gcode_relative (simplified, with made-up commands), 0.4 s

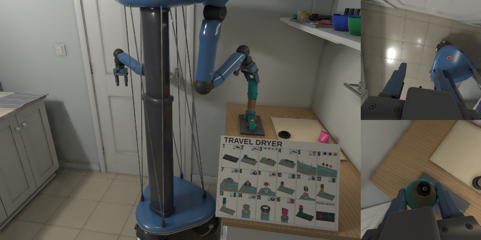R 417 -305 1103, 53 -13 -84, -25 -97 -1, 58. L 80 565 990, 0 0 -100, 50 -87 0, 56. Base. Camera -1067 -945 1547, 70 58 -42, 64 -77 0

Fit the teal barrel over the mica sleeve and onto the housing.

T1 G91 G1 X1.6 Y-1.1 Z-6.6 A0.0 B0.0 C0.0 S47.9
